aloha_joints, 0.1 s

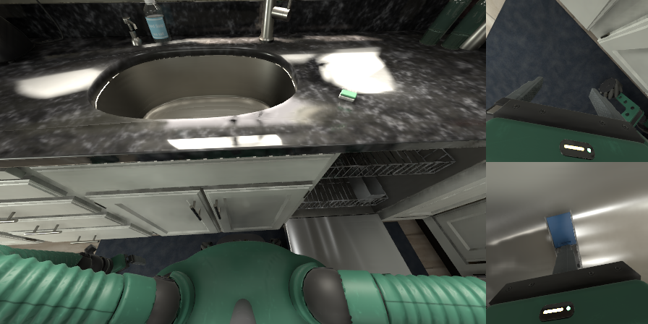R joints 95 69 1 99 -2 13 -2, 32 -594 202, 0 1 -100, -100 -1 0, 0. L joints 75 37 2 135 -9 8 -35, 148 475 344, 0 -1 -100, 48 -88 0, 110. Torso joints 175. Base. Camera 103 -4 1157, 58 -3 -81, -5 -100 0
[1.302, 0.643, 0.041, 2.359, -0.161, 0.148, -0.612, 1.00, 1.652, 1.200, 0.011, 1.735, -0.041, 0.220, -0.042, 0.00, 0.175, 0.000, 0.000, 0.000]

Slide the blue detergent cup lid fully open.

[1.303, 0.643, 0.041, 2.359, -0.161, 0.147, -0.612, 1.00, 1.653, 1.177, 0.011, 1.755, -0.041, 0.214, -0.043, 0.00, 0.175, 0.000, 0.000, 0.000]
